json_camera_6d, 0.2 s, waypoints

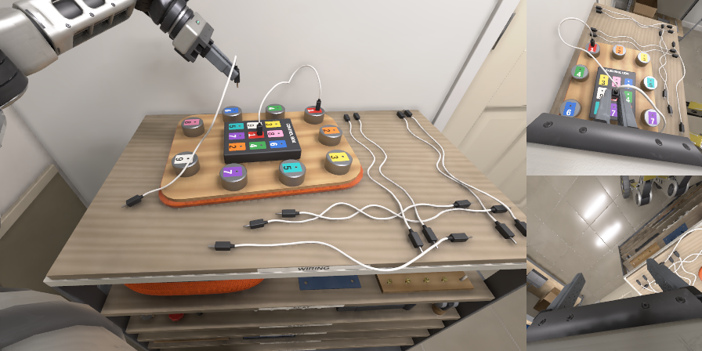R 475 80 106, 0 73 69, -90 -30 32, 110. L -69 -228 530, 69 50 52, 4 69 -72, 12. Base. Head 26 43. Camera 423, 0 -73 -69
{"right": {"position": [0.475, 0.080, 0.106], "rotation": [-0.440, 0.618, -0.652, -0.898, -0.303, 0.319], "gripper": 0.110}, "left": {"position": [-0.069, -0.228, 0.530], "rotation": [0.720, -0.518, -0.461, 0.036, 0.692, -0.721], "gripper": 0.012}, "base": [0.000, 0.000, 0.000], "head": [0.454, 0.759]}

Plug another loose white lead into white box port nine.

{"right": {"position": [0.474, 0.080, 0.106], "rotation": [-0.440, 0.618, -0.652, -0.898, -0.303, 0.319], "gripper": 0.110}, "left": {"position": [-0.058, -0.233, 0.535], "rotation": [0.718, -0.520, -0.462, 0.036, 0.691, -0.722], "gripper": 0.000}, "base": [0.000, 0.000, 0.000], "head": [0.447, 0.759]}
